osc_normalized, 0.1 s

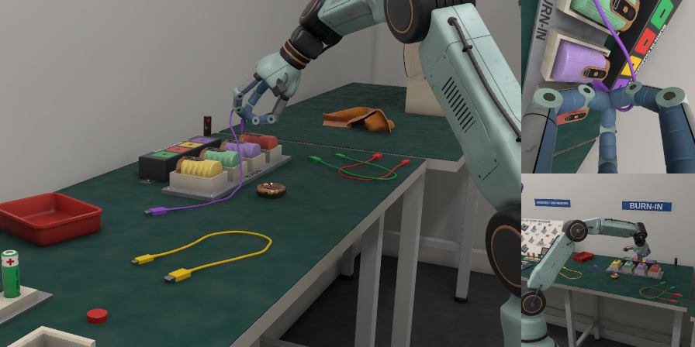R 588 -353 112, 61 9 -79, 80 -8 60, 0, tips 0 -5 132, 8 4 134, -8 4 133. Base. Camera -41 950 381, 40 -88 -26, -91 -42 3

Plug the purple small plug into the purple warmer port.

[0.001, -0.003, -0.022, -0.003, 0.019, -0.042, 0.67, 0.000, 0.000, 0.000, 0.000, 0.000, 0.000, 0.000, 0.000, 0.000, 0.000, 0.000, 0.000]
